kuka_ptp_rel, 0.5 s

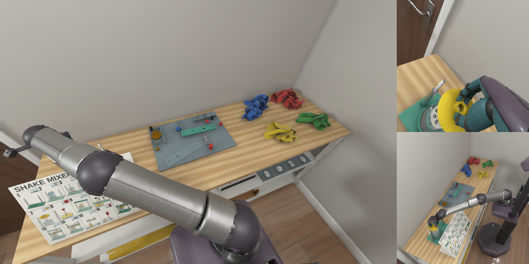R joints -53 69 -23 35 2 46 34, 626 534 215, 0 1 -100, 96 28 0, 21, tips 15 28 124, 24 63 126, 6 66 125, -10 43 56, -22 42 51. Torso joints 809. Base. Camera 15 128 832, 61 -25 -75, -37 -93 0

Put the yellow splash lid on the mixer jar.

PTP_REL {A1 -0.25, A2 4.25, A3 -0.18, A4 0.94, A5 -0.25, A6 -4.83, A7 1.90}
GRIP(6.4)
